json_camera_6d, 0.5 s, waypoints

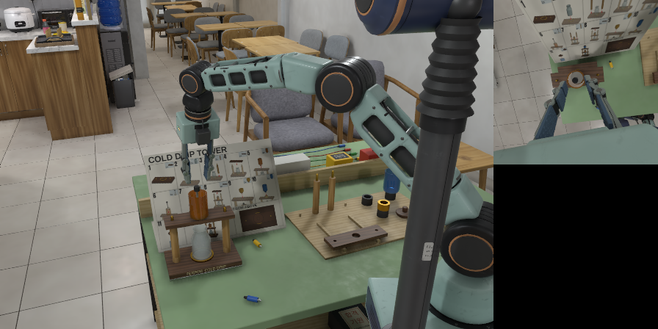R -132 23 1183, -8 78 62, 92 -18 35, 42. Base. Camera 805, -2 -91 -41
{"arm": {"position": [-0.132, 0.023, 1.183], "rotation": [-0.387, -0.594, 0.705, 0.919, -0.185, 0.349], "gripper": 0.042}, "base": [0.000, 0.000, 0.000]}

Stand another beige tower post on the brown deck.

{"arm": {"position": [-0.055, -0.027, 1.200], "rotation": [-0.486, -0.589, 0.646, 0.865, -0.218, 0.452], "gripper": 0.052}, "base": [0.000, 0.000, 0.000]}
